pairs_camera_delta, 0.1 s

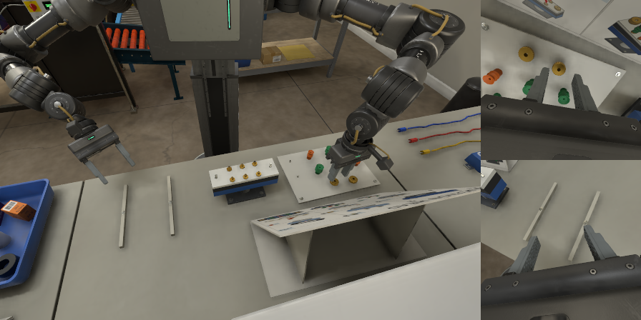R -343 31 641, 57 80 17, -67 57 -47, 72. L 292 43 682, 0 65 76, -93 27 -24, 38. Camera 1429, 0 -64 -76

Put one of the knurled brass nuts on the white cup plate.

R: position x=-8 y=+2 z=+3 rotation rx=+0.1 ry=+0.8 rz=+1.0 | L: position x=+0 y=+2 z=+3 rotation rx=+0.6 ry=-0.2 rz=-0.1
